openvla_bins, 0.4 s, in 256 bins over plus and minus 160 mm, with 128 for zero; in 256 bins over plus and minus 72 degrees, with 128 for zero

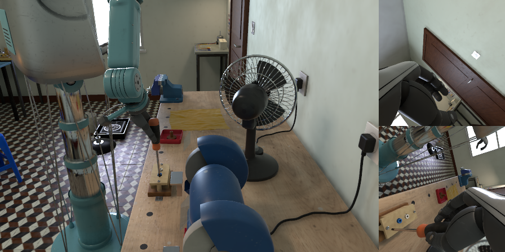R -102 23 863, 45 76 47, -30 -36 88, 21, tips 20 29 124, 22 65 125, 4 66 125. L -381 -389 1692, 44 33 84, -43 89 -13, 31, tips 15 -24 124, 21 -70 126, 4 -70 125. Base. Camera 577, -2 -91 -41

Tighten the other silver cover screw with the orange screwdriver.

128 131 128 127 107 119 16 128 128 128 128 128 128 128 128 128 128 128 128 128 128 128 82 128 128 128 128 128 128 128 128 128 128 128 128
